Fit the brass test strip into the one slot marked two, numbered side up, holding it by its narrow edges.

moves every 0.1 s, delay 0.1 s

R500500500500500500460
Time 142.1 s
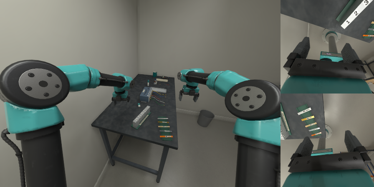C531 R587602402500600501599500486094 L465609393500600500599500485094

R498502500500498500460
R495506500500494500460
R490510501500489500460
R487514501500484500465
R485517501500482500500
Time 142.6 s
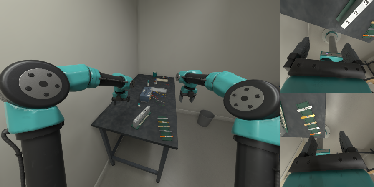C531 R583605403500600501600500498062 L465609393500600500599500485094

R485518501500482500500
R485518502500482500500
R485518501500482500500
R485518501500482500500
R486518501500482500500
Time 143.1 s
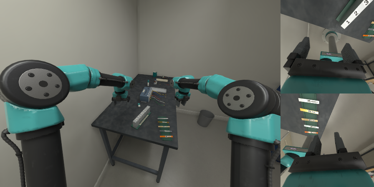C531 R574616403500600501593500536040 L465609393500600500599500485094

R487519501500482500500
R487519501500482500500
R487519501500482500500
R487518501500482500500
R487519501500482500500
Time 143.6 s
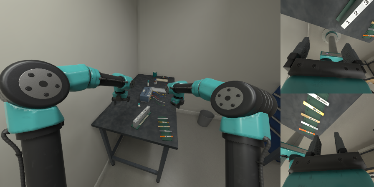C531 R568625404500600500578500563040 L465609393500600500599500485094

R488520501500482500500
R488520501500482500500
R489520501500482500500
R489521501500482500500
R490521501500482500500
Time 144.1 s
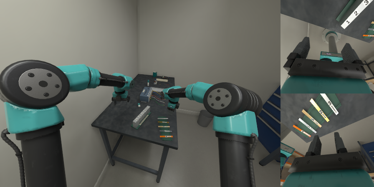C531 R562636404500600500552500586040 L465609393500600500599500485094

R490520500500482501500
R491521501500482501500
R492522501500482500500
R492522500500482500500
R493518500500485500500
